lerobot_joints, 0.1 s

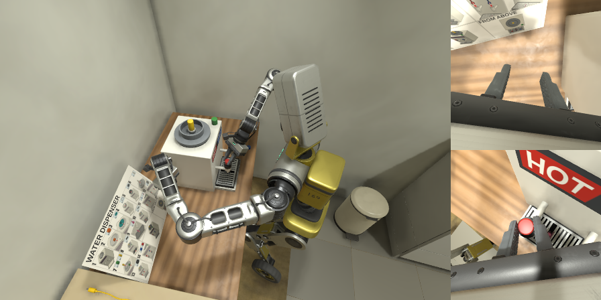R joints 116 26 -108 126 -97 46 -139, 346 42 212, 23 48 -85, 91 -42 1, 25. L joints 90 52 -84 86 -91 96 -146, 500 301 183, 0 0 -100, 0 -100 0, 50. Torso joints 347. Base. Camera 7 610 1066, 34 -55 -76, -86 -51 -1
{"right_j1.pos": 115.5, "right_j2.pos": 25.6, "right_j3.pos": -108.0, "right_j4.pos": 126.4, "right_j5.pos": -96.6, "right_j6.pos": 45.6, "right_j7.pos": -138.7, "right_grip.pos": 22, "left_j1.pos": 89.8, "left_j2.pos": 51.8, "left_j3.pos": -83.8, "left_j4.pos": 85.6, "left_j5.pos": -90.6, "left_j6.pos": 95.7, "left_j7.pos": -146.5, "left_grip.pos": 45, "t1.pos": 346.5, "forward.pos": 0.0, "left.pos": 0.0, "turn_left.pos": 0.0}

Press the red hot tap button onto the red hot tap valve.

{"right_j1.pos": 115.5, "right_j2.pos": 25.6, "right_j3.pos": -108.0, "right_j4.pos": 126.6, "right_j5.pos": -96.8, "right_j6.pos": 45.5, "right_j7.pos": -138.5, "right_grip.pos": 13, "left_j1.pos": 89.8, "left_j2.pos": 51.8, "left_j3.pos": -83.8, "left_j4.pos": 85.6, "left_j5.pos": -90.6, "left_j6.pos": 95.6, "left_j7.pos": -146.5, "left_grip.pos": 45, "t1.pos": 346.7, "forward.pos": 0.0, "left.pos": 0.0, "turn_left.pos": 0.0}
